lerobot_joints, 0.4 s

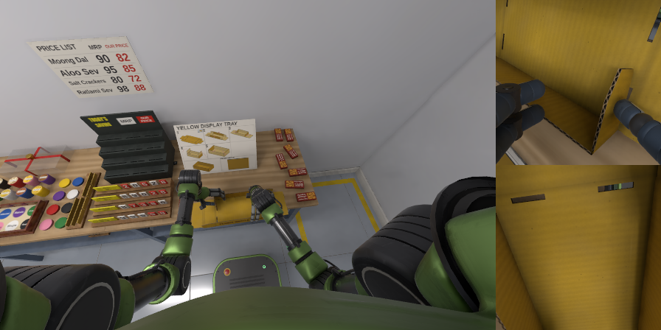R joints -25 -14 101 -14 -48 -146, 415 -69 46, 1 14 -99, -100 1 -1, 126, tips 0 -84 139, 12 83 140, -12 83 141. L joints -5 2 87 -1 -98 -78, 452 103 61, -4 -61 -79, -19 78 -60, 57, tips 0 38 145, 12 -36 147, -12 -36 147. Torso joints 774. Base. Camera 100 -8 945, 52 -6 -85, -12 -99 0
{"right_j1.pos": -24.7, "right_j2.pos": -13.6, "right_j3.pos": 100.5, "right_j4.pos": -14.0, "right_j5.pos": -47.9, "right_j6.pos": -146.0, "right_grip.pos": 100, "right_thumb_x.pos": 0.0, "right_thumb_y.pos": -84.0, "right_thumb_z.pos": 139.2, "right_index_x.pos": 11.5, "right_index_y.pos": 83.0, "right_index_z.pos": 140.4, "right_middle_x.pos": -11.5, "right_middle_y.pos": 83.0, "right_middle_z.pos": 140.6, "left_j1.pos": -5.4, "left_j2.pos": 2.3, "left_j3.pos": 86.8, "left_j4.pos": -1.2, "left_j5.pos": -97.7, "left_j6.pos": -77.6, "left_grip.pos": 45, "left_thumb_x.pos": 0.0, "left_thumb_y.pos": 38.3, "left_thumb_z.pos": 145.4, "left_index_x.pos": 11.5, "left_index_y.pos": -35.5, "left_index_z.pos": 146.7, "left_middle_x.pos": -11.5, "left_middle_y.pos": -35.7, "left_middle_z.pos": 146.9, "t1.pos": 773.9, "forward.pos": 0.0, "left.pos": 0.0, "turn_left.pos": 0.0}

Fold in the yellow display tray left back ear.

{"right_j1.pos": -24.8, "right_j2.pos": -13.4, "right_j3.pos": 100.2, "right_j4.pos": -14.0, "right_j5.pos": -48.0, "right_j6.pos": -145.8, "right_grip.pos": 100, "right_thumb_x.pos": 0.0, "right_thumb_y.pos": -87.0, "right_thumb_z.pos": 138.0, "right_index_x.pos": 11.5, "right_index_y.pos": 85.0, "right_index_z.pos": 139.7, "right_middle_x.pos": -11.5, "right_middle_y.pos": 85.4, "right_middle_z.pos": 140.1, "left_j1.pos": -11.3, "left_j2.pos": 8.7, "left_j3.pos": 79.0, "left_j4.pos": 0.6, "left_j5.pos": -97.6, "left_j6.pos": -68.1, "left_grip.pos": 44, "left_thumb_x.pos": 0.0, "left_thumb_y.pos": 36.2, "left_thumb_z.pos": 145.4, "left_index_x.pos": 11.5, "left_index_y.pos": -34.9, "left_index_z.pos": 146.7, "left_middle_x.pos": -11.5, "left_middle_y.pos": -35.0, "left_middle_z.pos": 146.8, "t1.pos": 773.8, "forward.pos": 0.1, "left.pos": 0.0, "turn_left.pos": 0.0}
